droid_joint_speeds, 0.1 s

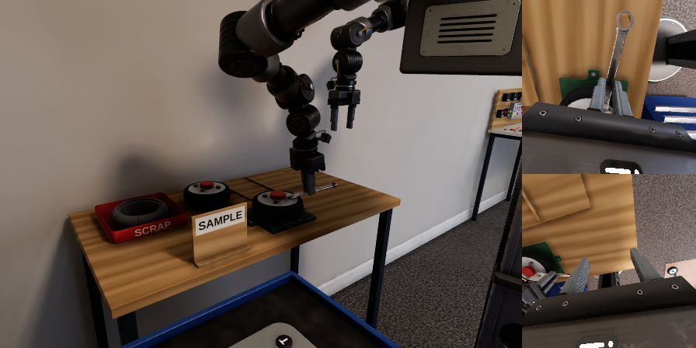R joints 95 44 -116 118 -68 -7 -3, 440 -300 1066, 0 0 -100, -26 -96 0, 70. L joints 71 0 -113 87 -55 -15 58, 406 -37 918, -3 -19 -98, -90 43 -5, 13. Torso joints 945. Base. Camera -46 770 1255, 59 -75 -30, -79 -62 1

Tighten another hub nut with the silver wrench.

[0.00, 0.00, 0.00, 0.01, 0.00, 0.00, 0.00, 0.36, 0.06, -0.03, -0.13, 0.08, 0.04, 0.10, -0.58, 1.00, 0.000, 0.000, 0.000, 0.00]
